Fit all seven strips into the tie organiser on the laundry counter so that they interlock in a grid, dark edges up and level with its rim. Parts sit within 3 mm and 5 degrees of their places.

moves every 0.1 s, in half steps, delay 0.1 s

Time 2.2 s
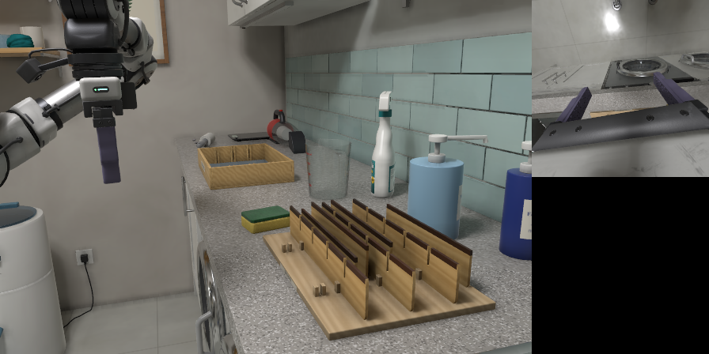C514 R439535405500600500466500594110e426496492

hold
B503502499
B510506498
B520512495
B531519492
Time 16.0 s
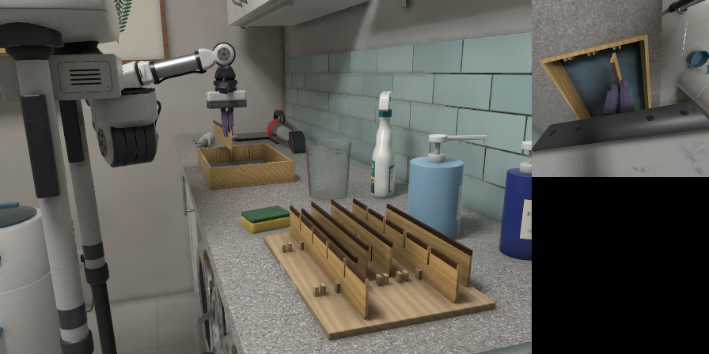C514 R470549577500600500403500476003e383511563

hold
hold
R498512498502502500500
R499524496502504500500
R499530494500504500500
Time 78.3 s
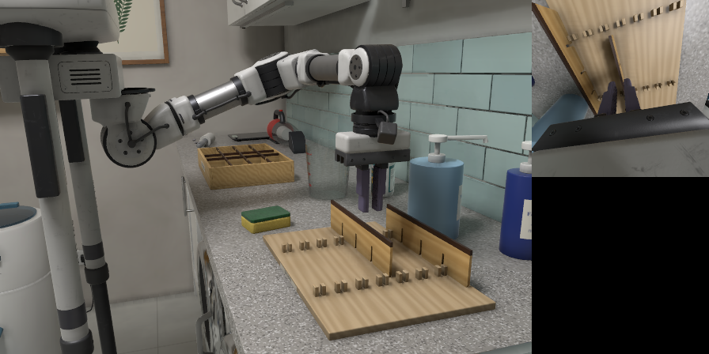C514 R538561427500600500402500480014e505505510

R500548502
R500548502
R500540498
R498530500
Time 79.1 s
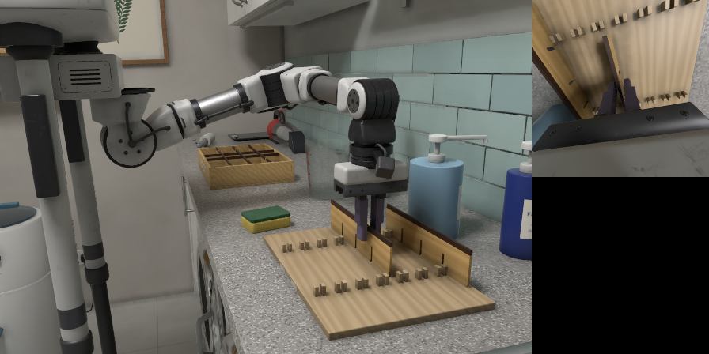C514 R538573427500600500402500479014e506511511

R500500500500500500486
hold
hold
hold
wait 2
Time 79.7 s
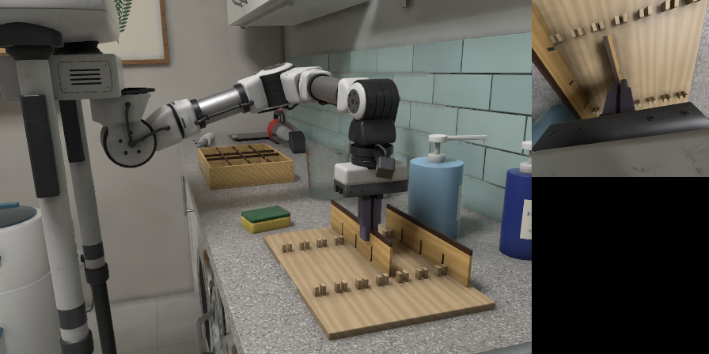C514 R538573427500600500402500479003e506511511

R500498500
R500490500
R500478500
R500456500
R500436500
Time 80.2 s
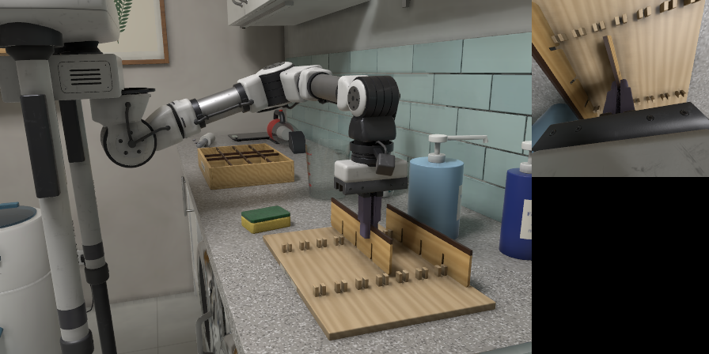C514 R538571427500600499402500479003e506510511

R500424500
R500426500
R500444500
R500464500
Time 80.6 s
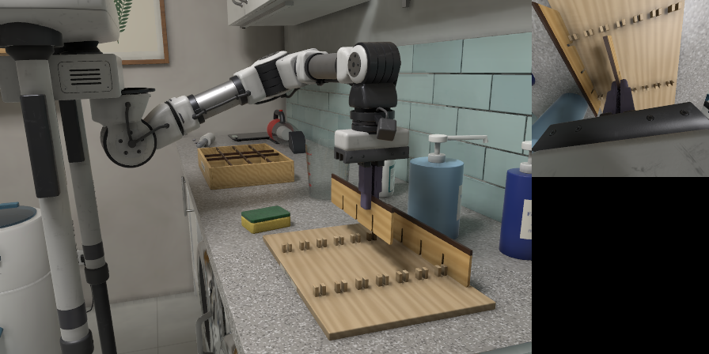C514 R538557427500600499402500479003e504504510

R500482500
hold
hold
hold
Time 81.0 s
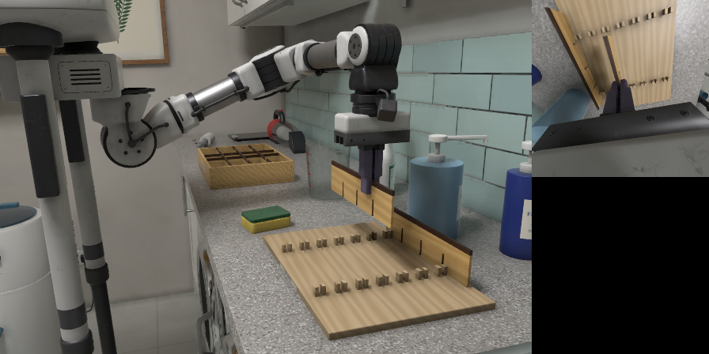C514 R538552427500600500402500479003e503502510

R492500515
R479500531
R458498558500498500500e482512564
R445496580502494500500e474524585
R436496595502486500500e460520599
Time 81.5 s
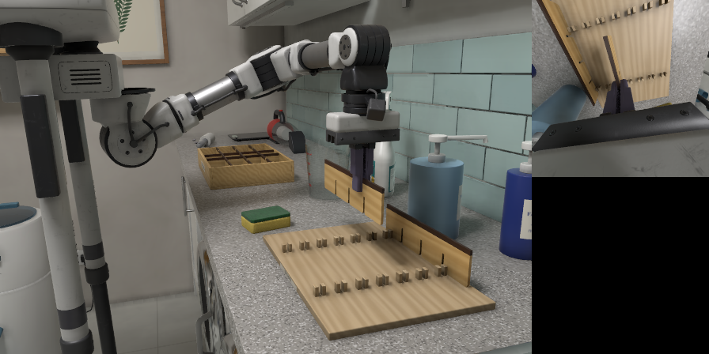C514 R534552432500600500402500479003e501502516

R433496599500478502500
R433496601500472502500
R437496603502468502500
R441498604502464502500
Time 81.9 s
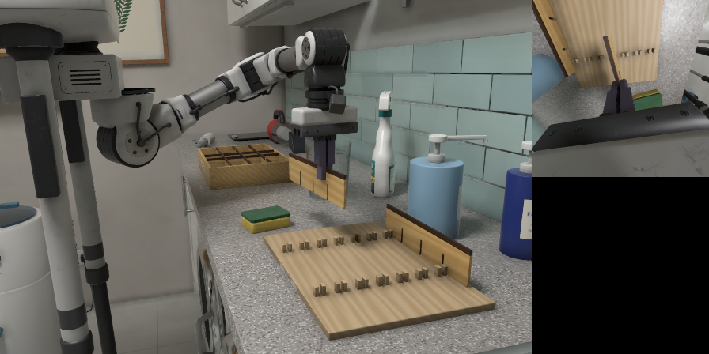C514 R521551452500600499406500466003e491504537

R442498606502462502500
R447498605500460502500
R453498604500460500500
R457498602502460500500
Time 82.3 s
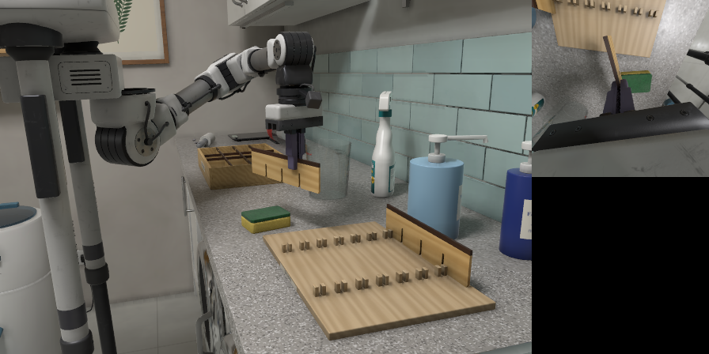C514 R508551476500600499420500440003e467504558

R461498601502460502500
R466498600502460502500
R468500600500458502500e387502536
R470500598500458500500e386500528
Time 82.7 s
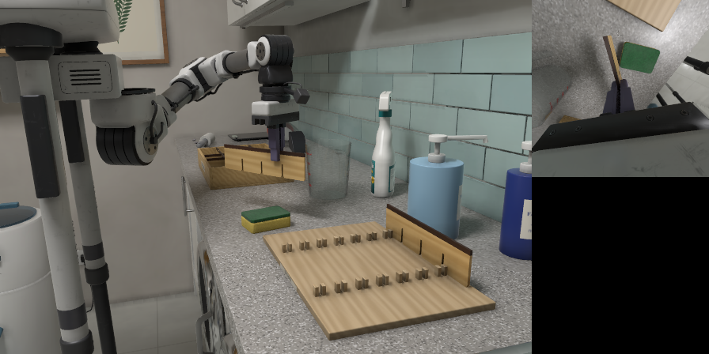C514 R502551493500600500437500423003e451506567

R472500599502460500500
R476500601502460500500
R479500604502460502500
R481500606500460502500
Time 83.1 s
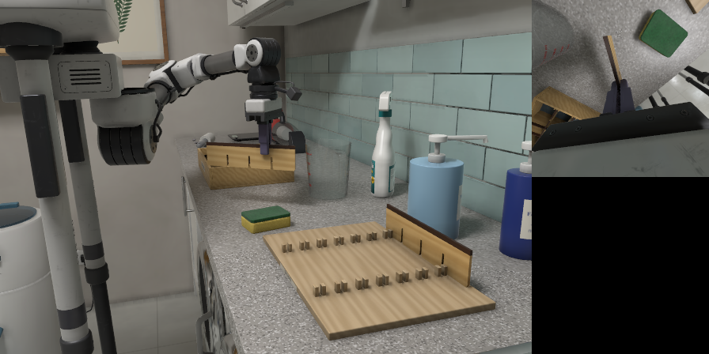C514 R496551513500600500461500408003e429507572

R484500609502460500500
R488502614502460500500
R489502618502462500500
R493502618500464500500
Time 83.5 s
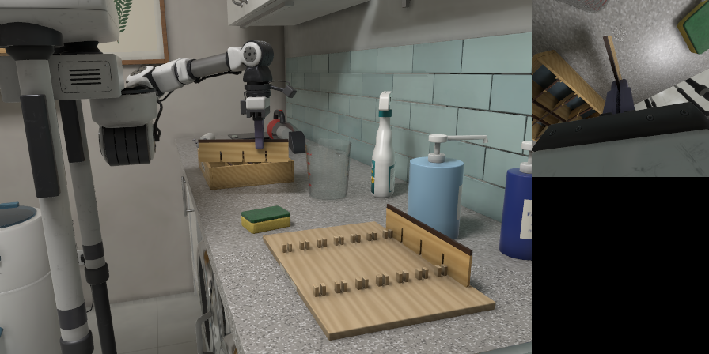C514 R493551539499600500492500400003e410511572

R497502619502466500500
R501502620502470500500e479490493
R505502618502474500500
R508500617502482500500
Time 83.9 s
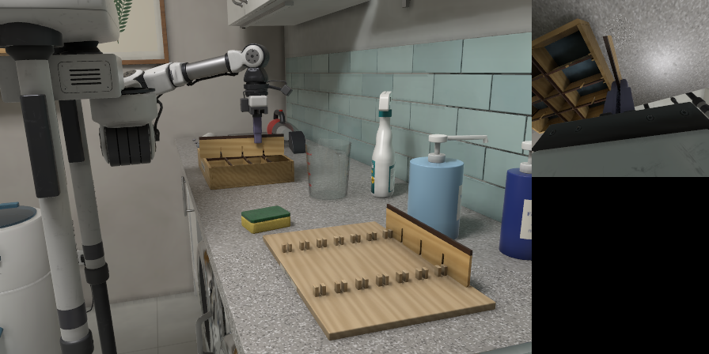C514 R492551560499600499513499401003e405512571

R509502607502490500500
R506502586
R505502559
R504500535
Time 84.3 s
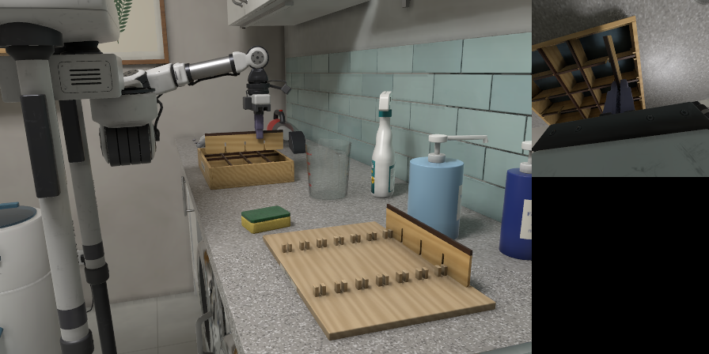C514 R494552582499600500522500402003e407512572

R503500517
R503500507
hold
hold
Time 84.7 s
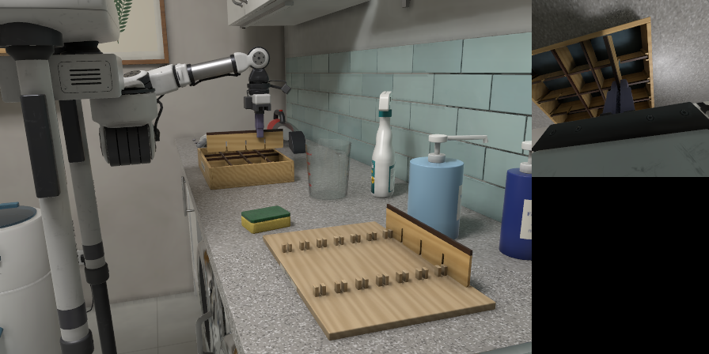C514 R494552586499600500522500402003e407512572

hold
R502514498
R504528499500500498500
R504540501
R502540500
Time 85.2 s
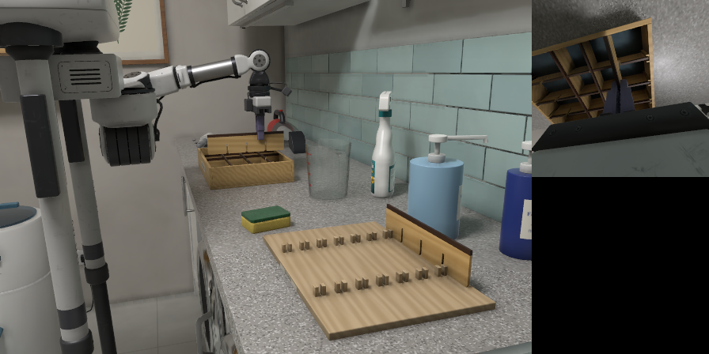C514 R495555586500600500521501402003e407515572

R500540500
R498538500
R500546500
R500552500
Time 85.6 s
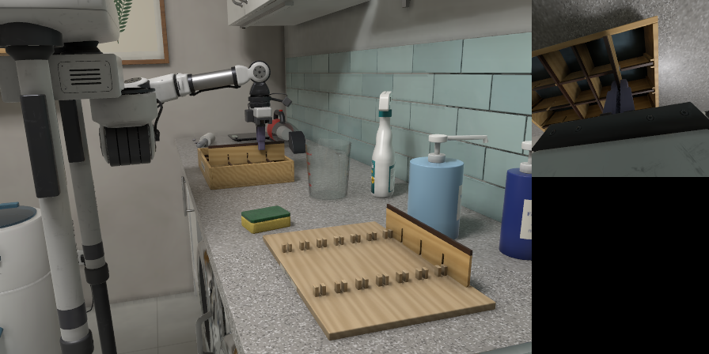C514 R495563586500600500521500402003e406517573

R500550500
R500542500
R500532500
R500522500
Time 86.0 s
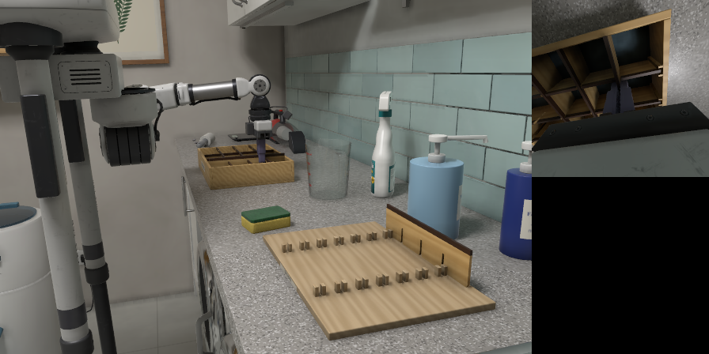C514 R495572586500600500521500402003e406522574

R500510500
R500508500
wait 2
R500508500500500500511
hold
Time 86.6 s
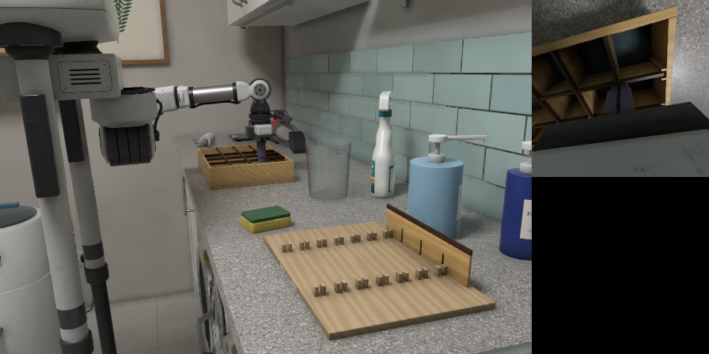C514 R495574586500600501522501402003e406523574

hold
hold
R498490500
R498472500
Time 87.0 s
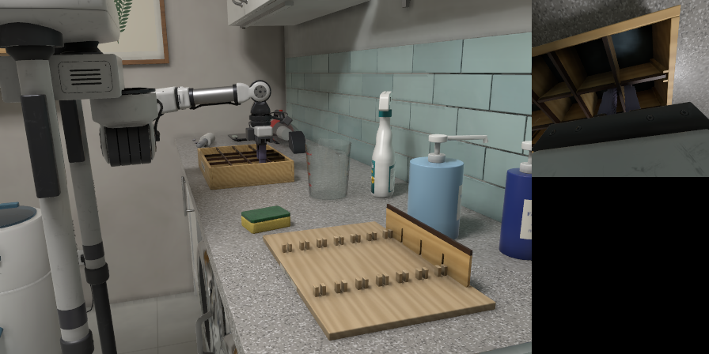C514 R495576586500600501522501402014e406524574

R500446498
R505416495
R512404474498504500500
R526414441498510500500
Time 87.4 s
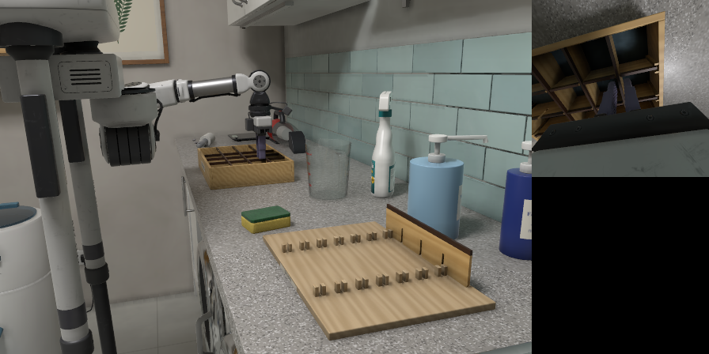C514 R495563585500600501521501402014e407516573

R536434415500516500500
R542446401500520500500
R543454398500524500500
R543462396500526500500
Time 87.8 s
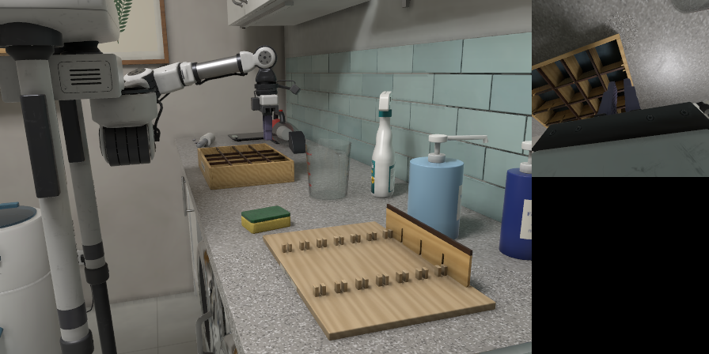C514 R501551570500600500512500401014e412510572

R544470394500528500500
R546476392498530500500
R546482390498532502500
R546486390498534500500
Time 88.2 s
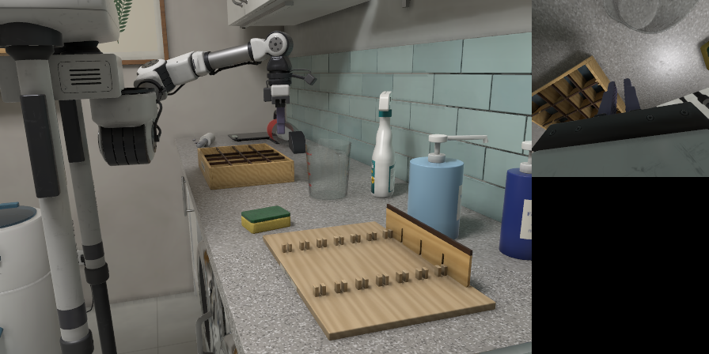C514 R510544549500600501492501400014e424505571

R546490388500536500500
R546496390500536500500
R546498390500536500500
R546500390498538500500
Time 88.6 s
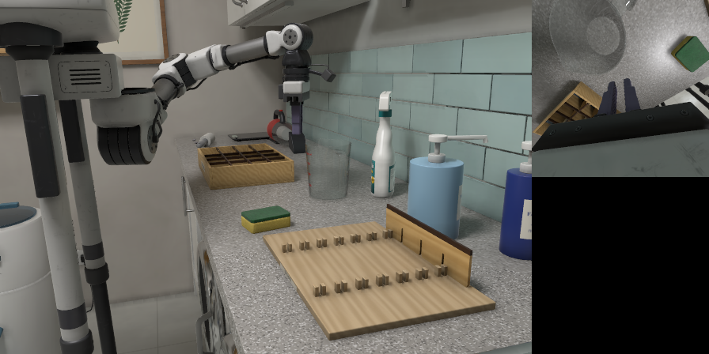C514 R519542526500600501468501405014e441502568

R546500388498538500500
R546500388498538500500
R546500388500538500500
R546502390500538500500
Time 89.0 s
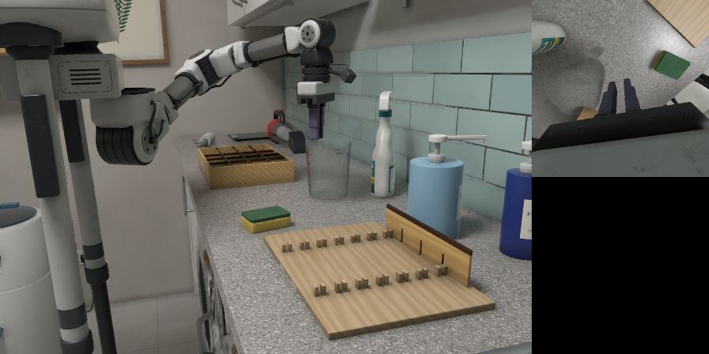C514 R528542504500600500445500417014e460500560

R546504390500538498500
R546508390498536498500
R546510390498536500500
R546514390500536500500
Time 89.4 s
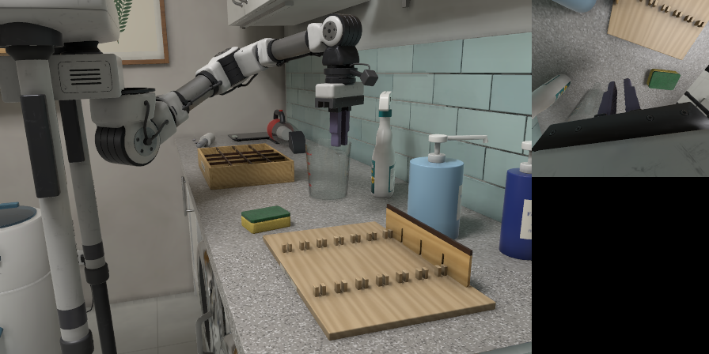C514 R537543482500600500425500434014e478500548

R546518390500534498500
R546522390500532498500
R546524392498530500500
R546528392498528500500
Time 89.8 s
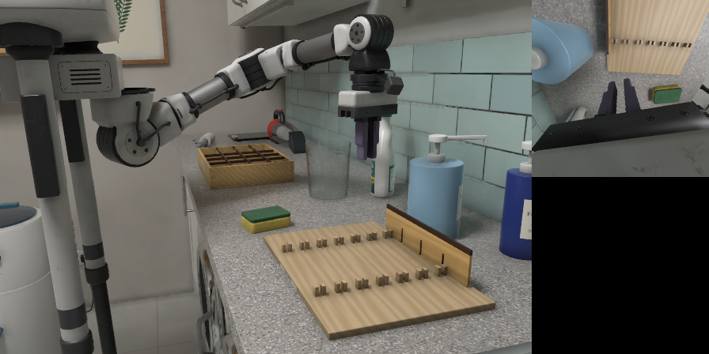C514 R546546459500600501411500454014e494502531

R545532394498526498500
R544534394500524498500
R543536396500520498500
R543536399500514498500
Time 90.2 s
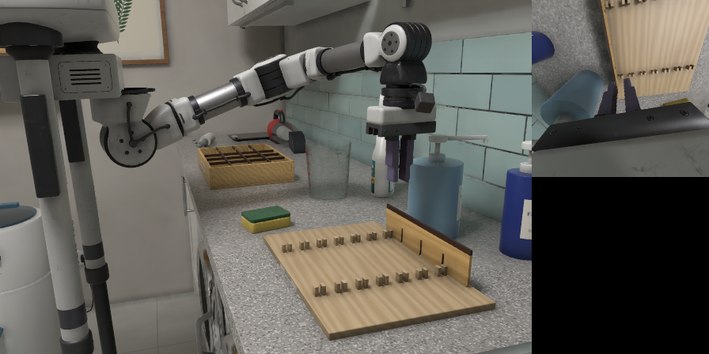C514 R555552437499600500404500472014e505507511

R538532413498508498500
R531524432
R521516457
R512508476
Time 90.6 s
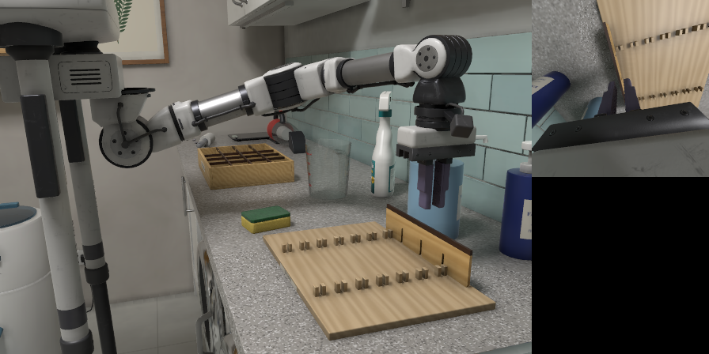C514 R562558419500600500402500479014e510511492

R506504489
R503502496500500500500
hold
hold
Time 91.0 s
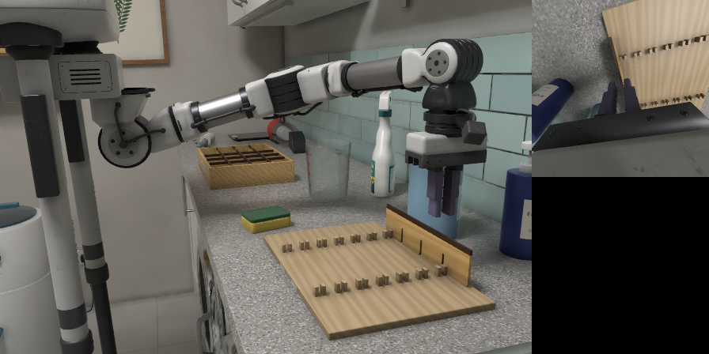C514 R564559416500600500402500479014e510513487

hold
R500510502
R500522502
R500538502
R500546502
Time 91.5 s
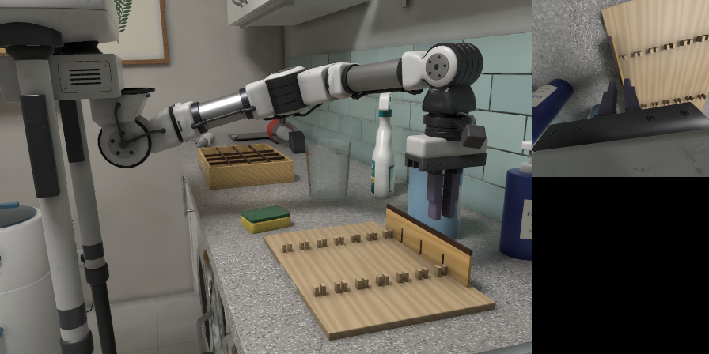C514 R564561416500600500402500479014e511513488

R500548502
R500540502
R500530500
R500520500
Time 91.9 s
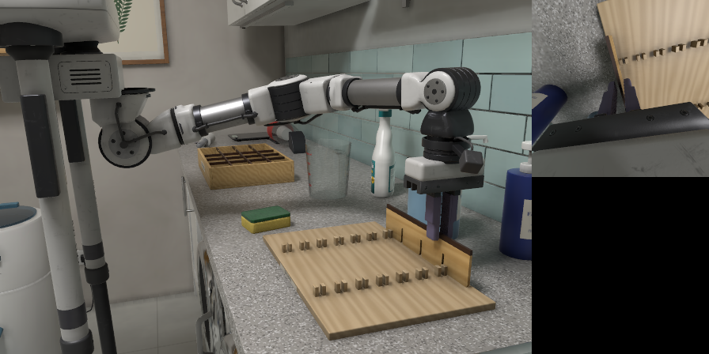C514 R564571416500600500402500479014e512518490

hold
hold
hold
R500500500500500500486
hold
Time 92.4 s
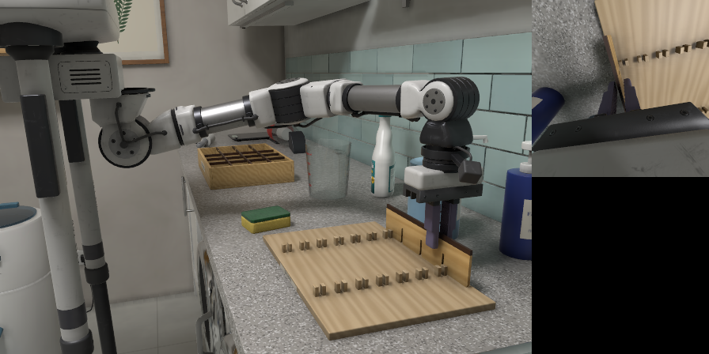C514 R564573416500600500402500478014e512519490

hold
hold
hold
hold
R500494500
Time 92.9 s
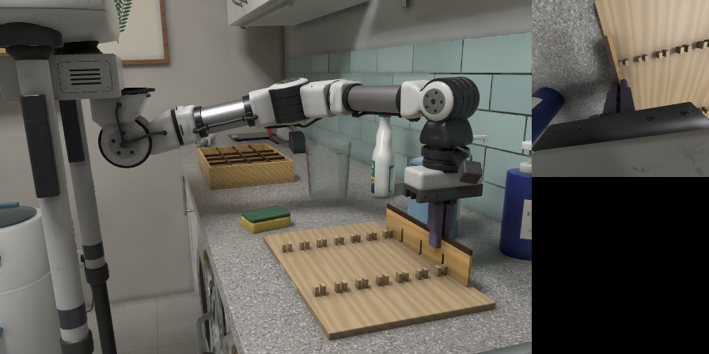C514 R564573416500600500402500478003e512519490

R500484500
R500466500
R500446500
R500430500
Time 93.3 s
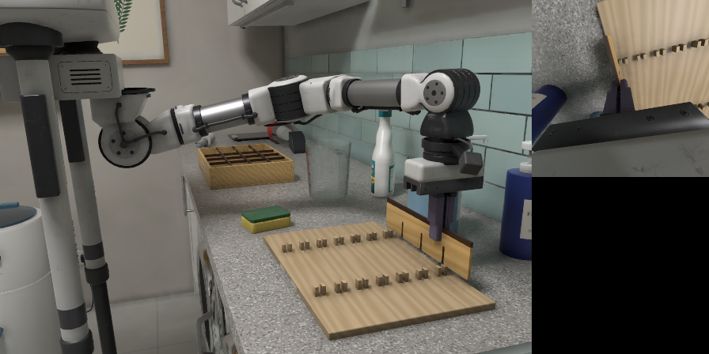C514 R564567416500600500402500478003e511516489

R500424500
R500432498
R500452500
R500474500
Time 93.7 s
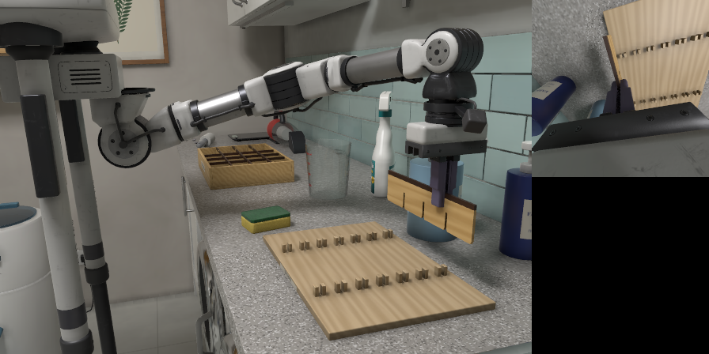C514 R564554416500600500402500479003e510511487

hold
hold
hold
R495494515
R488488535
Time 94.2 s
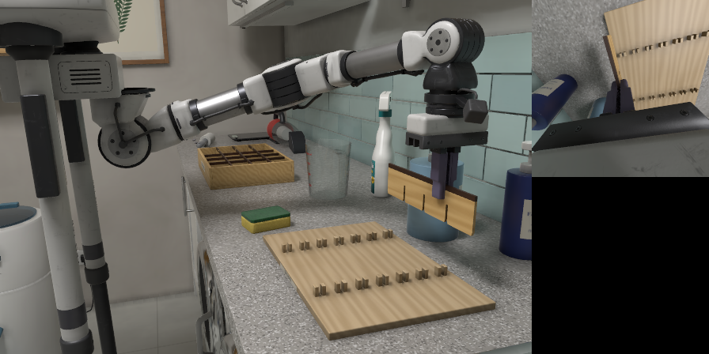C514 R564552416500600500402500479003e509509487

R477478565
R468474588500498500500
R461468603500492502500
R458466607500486502500
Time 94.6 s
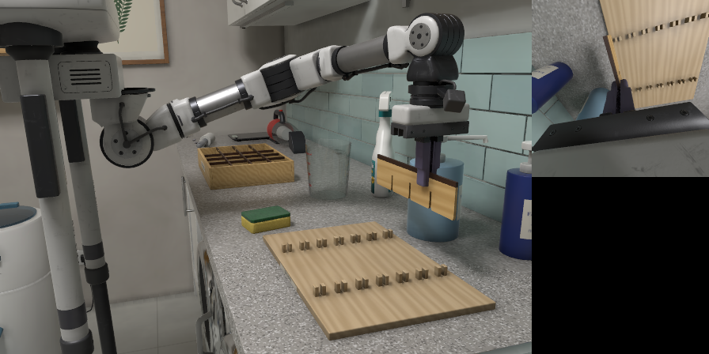C514 R560549428501600500402501478003e507506500

R460466607502482502500
R460468607502480502500
R460468609500478502500
R458468609500478502500
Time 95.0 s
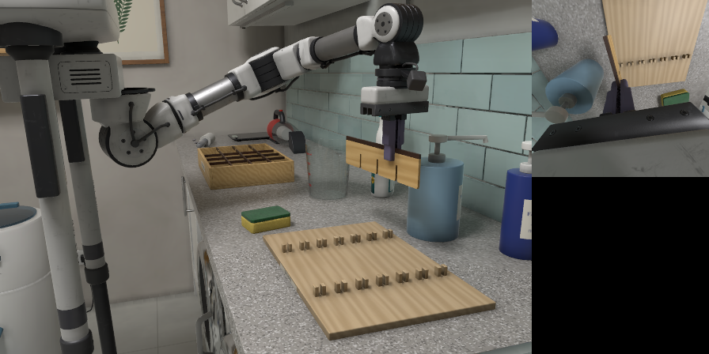C514 R552542449500600500405500467003e499502520

R460470611500476500500e440490585
R460472609502474500500
R460478611502474502500
R458480611500472502500
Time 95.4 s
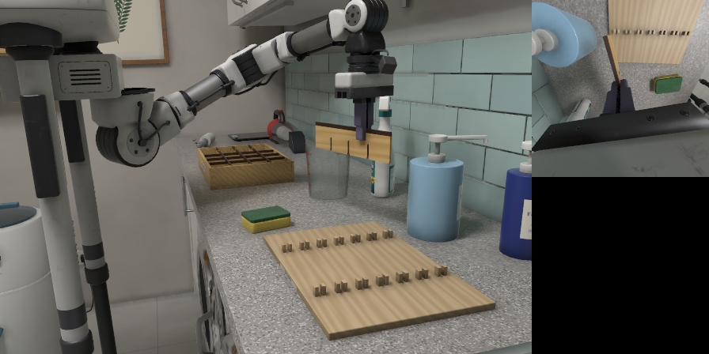C514 R544536471501600500412501452003e487499538

R458484613500472502500
R458486613500470500500
R458490611502470502500
R458492611502470502500
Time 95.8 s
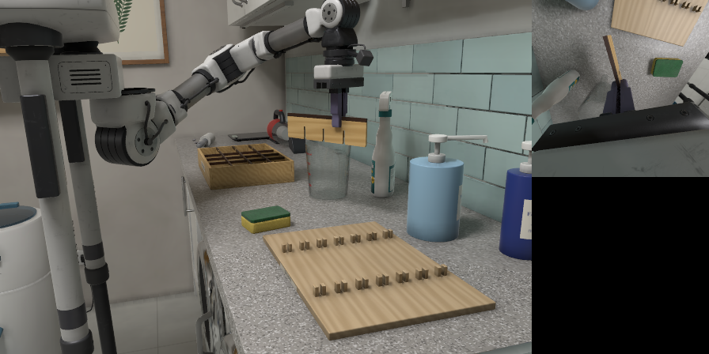C514 R536533494500600500423500436003e471498552

R460496611502470502500
R459498613500468500500
R458500613500468500500
R458500613500468500500
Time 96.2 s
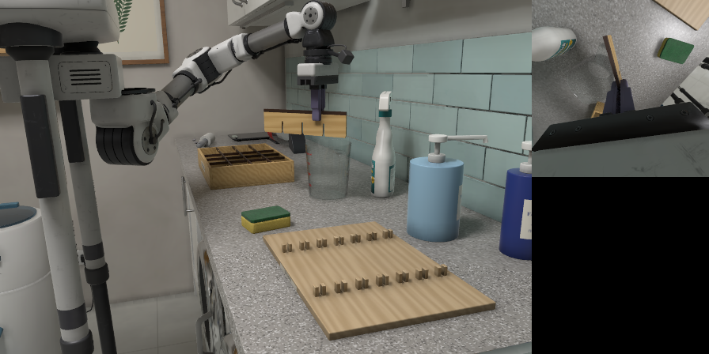C514 R528532516500600500439500421003e455499562

R460500611502468500500
R460500611502468500500
R458502611502468500500
R458504613500470500500
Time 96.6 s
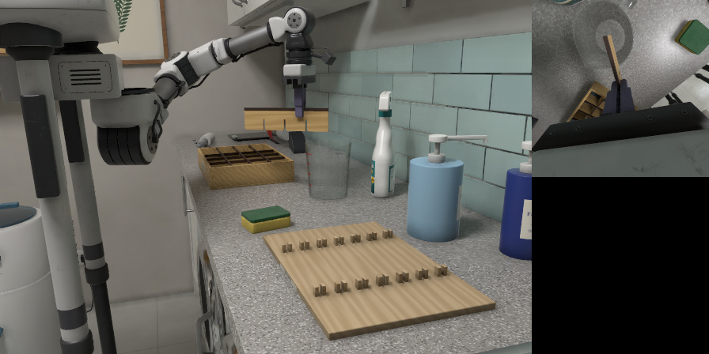C514 R519532539500600500458500409003e439501568

R458508611500470502500
R458510611500470502500
R460514611502470500500
R460516611502472500500
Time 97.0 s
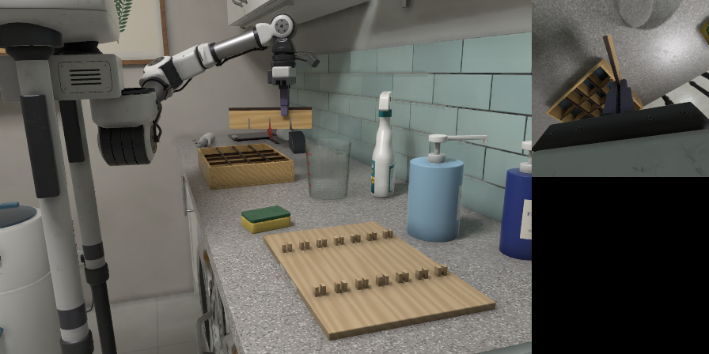C514 R511533561499600500478499402003e426504571

R458520609502474500500e456494497
R458522609502474500500e460492496
R458524609502476500500e468498497
R460528609500478500500e481514503
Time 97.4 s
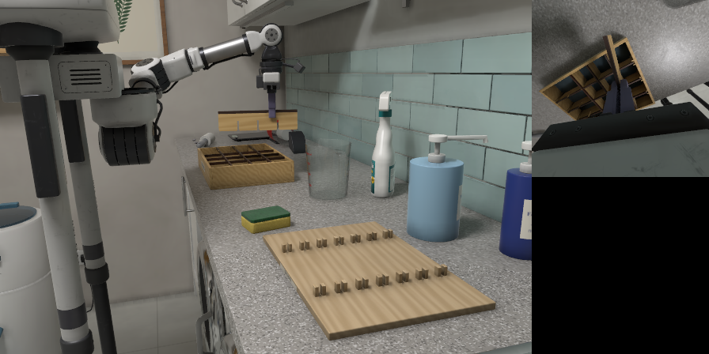C514 R503537584499600500497500400003e418504571

R460530607500478500500
R460532607502480500500
R461532605502482500500
R461532605502484500500
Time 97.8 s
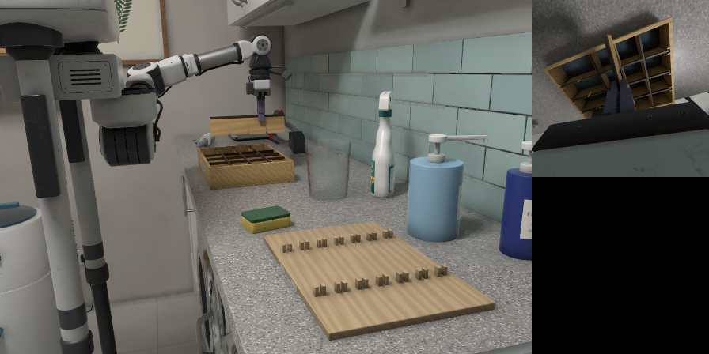C514 R495543605499600500513500401003e415508571

R463532603502488500500
R466530596
R474524575
R481516554
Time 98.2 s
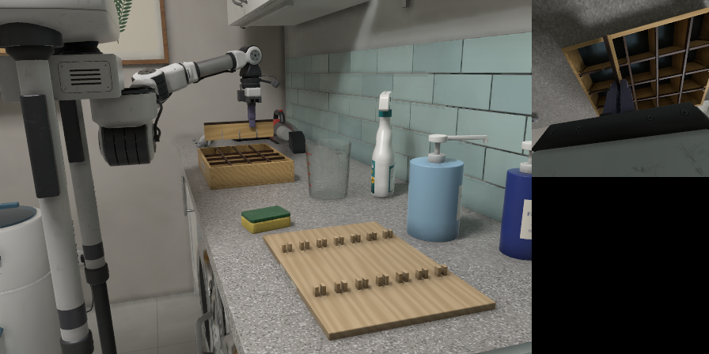C514 R487549626500600500521500402003e418512573

R489508531
R495504515
hold
hold
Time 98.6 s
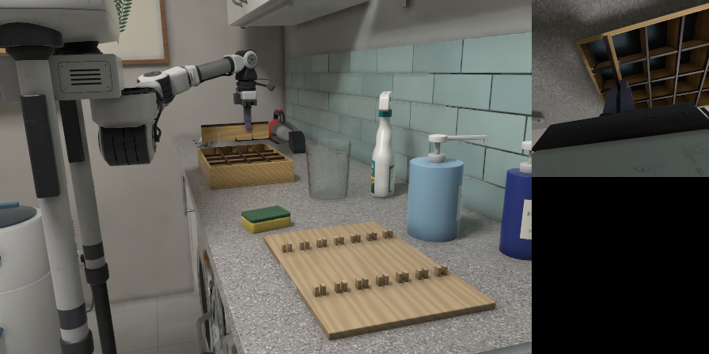C514 R484552634500600500521500402003e420513573

R500500500
hold
hold
R500514500
R498530500
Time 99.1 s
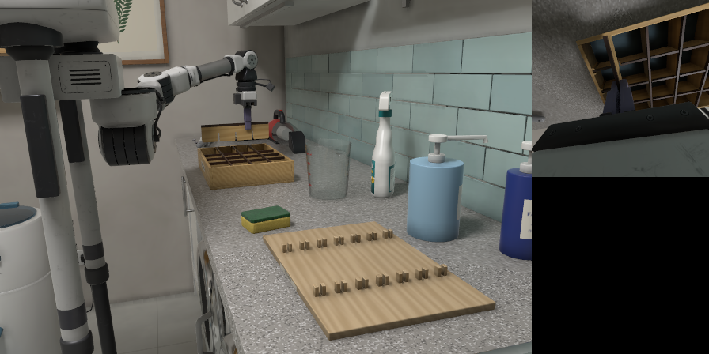C514 R484552634500600500521501402003e421513573

R496540499
R498538500
R498538498498500498500
R500538498
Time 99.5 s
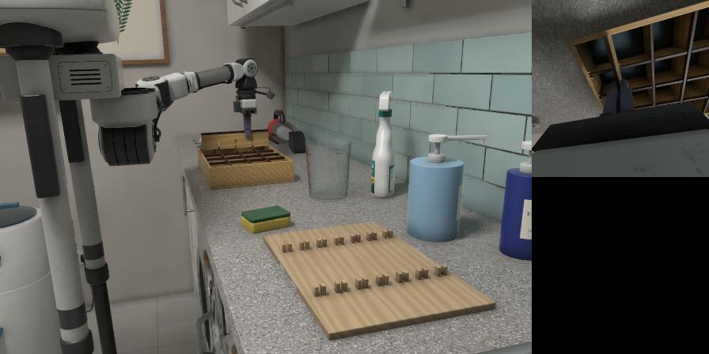C514 R484560634499600500521500402003e419516574

R500546500
R500552500
R500552500
R500542500
